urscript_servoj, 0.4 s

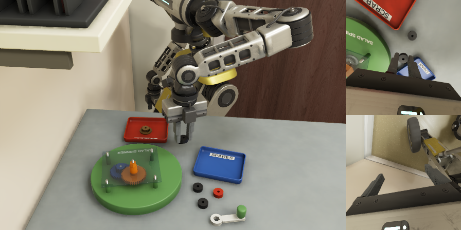R joints -42 9 -1 83 9 -41 0, 42 -271 459, 0 0 -100, 0 100 0, 110. L joints 44 109 -58 122 -85 72 100, 274 449 901, 1 0 -100, -99 12 -1, 24. Torso joints 376. Base. Camera 660 1136 1532, -37 -73 -58, -89 45 0
servoj([-0.7319, 0.1616, -0.0240, 1.4480, 0.1615, -0.7141, 0.0045]) # right
rq_move(0) # right
servoj([0.7753, 1.8939, -1.0148, 2.1346, -1.4894, 1.2635, 1.7465]) # left
rq_move(199) # left
set_torso([0.376])
set_base([0.000, 0.000, 0.0000])

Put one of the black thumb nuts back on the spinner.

servoj([-0.7325, 0.1616, -0.0238, 1.4494, 0.1613, -0.7152, 0.0047]) # right
servoj([0.8237, 1.6924, -0.7354, 1.9402, -1.4542, 1.6284, 2.3998]) # left
rq_move(254) # left
